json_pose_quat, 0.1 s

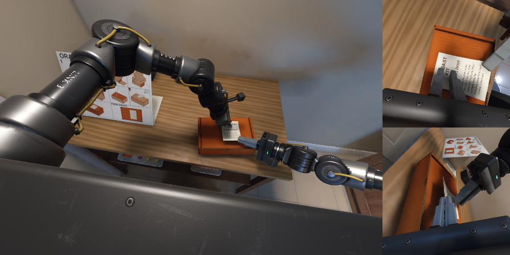R 415 -154 905, 37 88 -30, 39 15 91, 0. L 488 -102 902, 8 -46 -88, -99 -13 -2, 13. Base. Head 8 60. Camera 116 9 1480, 49 7 -87, 14 -99 0
{"right": {"position": [0.415, -0.154, 0.905], "rotation": [0.027, 0.277, 0.757, 0.591], "gripper": 0.000}, "left": {"position": [0.488, -0.102, 0.902], "rotation": [0.150, 0.729, -0.641, 0.189], "gripper": 0.013}, "base": [0.000, 0.000, 0.000], "head": [0.145, 1.052]}

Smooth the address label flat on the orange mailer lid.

{"right": {"position": [0.415, -0.153, 0.905]}, "left": {"position": [0.488, -0.103, 0.903]}, "head": [0.143, 1.051]}
